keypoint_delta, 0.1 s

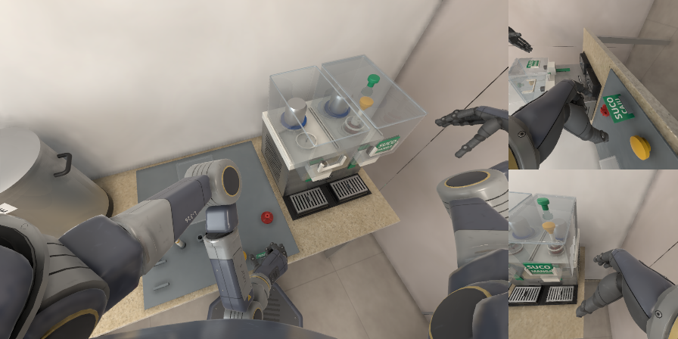R 544 465 406, -50 87 1, 2 0 100, 96, tips 15 -12 123, 21 106 124, 4 106 125, -13 107 122, -28 104 102. L 40 730 155, -23 69 68, -95 0 -32, 59, tips 15 4 124, 15 -97 125, 7 -43 74, -10 -40 66, -21 -39 60. Base. Head 6 57. Camera 821, 0 84 54, 100 0 0

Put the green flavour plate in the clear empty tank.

R500500500 L500502500t500500500i500500500m500500500r500500500l500500500 B500500500
